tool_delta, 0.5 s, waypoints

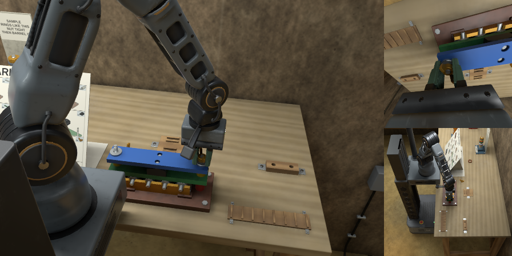R 43 547 613, 0 100 0, -98 0 17, 21. Base. Camera 1522, 2 60 80, 100 -3 0

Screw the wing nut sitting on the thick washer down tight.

R499500501500500622491 B500500500
